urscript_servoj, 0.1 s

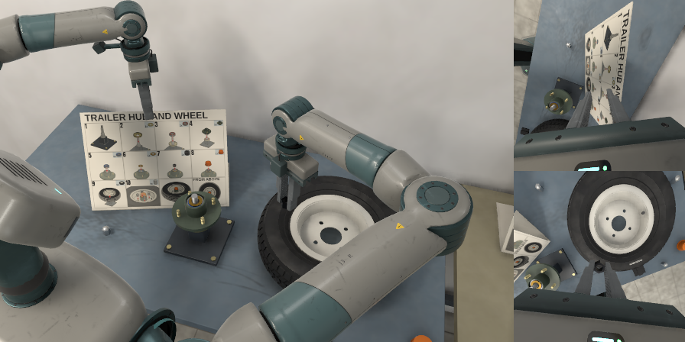R joints 102 32 -99 104 -81 85 -89, 590 -130 249, 0 0 -100, -35 -94 1, 23. L joints 112 46 -106 92 -75 90 -3, 637 317 322, -1 0 -100, 73 68 0, 37. Torso joints 746. Base. Camera -66 -404 1086, 61 33 -72, 49 -87 1
servoj([1.7811, 0.5504, -1.7329, 1.8127, -1.4131, 1.4826, -1.5453]) # right
rq_move(209) # right
servoj([1.9598, 0.8070, -1.8458, 1.6104, -1.3045, 1.5752, -0.0582]) # left
rq_move(182) # left
set_torso([0.746])
set_base([0.000, 0.000, 0.0000])

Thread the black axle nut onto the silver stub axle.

servoj([1.7811, 0.4133, -1.7216, 1.8010, -1.3999, 1.4606, -1.5443]) # right
rq_move(255) # right
servoj([1.9590, 0.8077, -1.8460, 1.6113, -1.3051, 1.5737, -0.0582]) # left
set_base([0.000, 0.000, 0.0001])
